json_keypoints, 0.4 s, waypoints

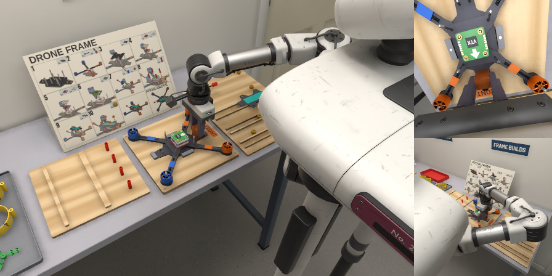R 629 47 45, 0 2 -100, 100 1 0, 27. Base. Camera -48 486 800, 58 -41 -70, -56 -83 2
{"arm": {"points": [628.3, 44.4, 165.1, 605.0, 46.6, 45.1, 652.0, 47.0, 45.2]}, "base": [0.0, 0.0, 0.000]}

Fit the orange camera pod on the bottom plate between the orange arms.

{"arm": {"points": [628.0, 44.1, 164.1, 597.4, 46.5, 44.1, 659.4, 46.9, 44.3]}}
